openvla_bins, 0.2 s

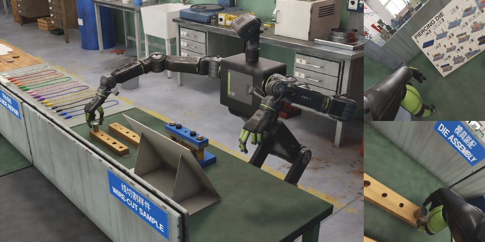R -428 16 2136, 4 92 40, -79 27 -55, 23, tips 15 21 124, 15 74 125, 6 44 74, -10 40 66, -21 39 60. L 258 90 1579, 3 91 41, 77 -28 57, 68, tips 15 -5 124, 24 -88 126, 6 -89 125, -10 -40 66, -21 -39 59. Base. Camera 939, -3 -91 -41

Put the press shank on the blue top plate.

128 128 128 128 128 128 49 128 129 128 128 127 128 128 128 128 128 128 128 128 128 128 128 128 128 128 128 128 180 128 128 128 128 128 128 128 128 128 128 128 128 128 128 128 128 128 128
